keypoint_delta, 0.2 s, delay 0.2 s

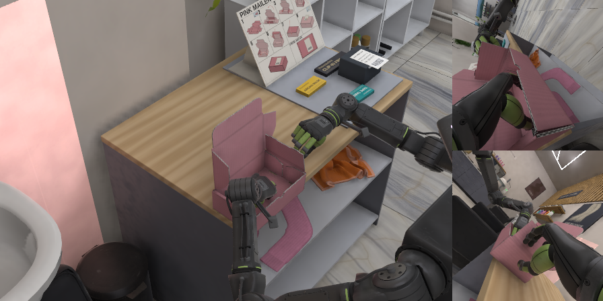R 194 1095 1216, -61 69 -39, -37 -68 -63, 39, tips 15 19 125, 24 73 125, 6 74 125, -10 40 66, -21 39 60. L 67 1159 1092, -24 91 32, -73 5 -69, 80, tips 7 -1 124, 20 -96 125, 6 -96 125, -9 -41 65, -21 -39 59. Base. Camera 1175, -1 66 75, 100 1 0

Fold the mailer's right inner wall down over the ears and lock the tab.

R470491492511491478538547527t503536490i498481496m499481495r500500497l501500497 L498514500499502492506503498t507503501i504500500m500500500r500500500l500500500
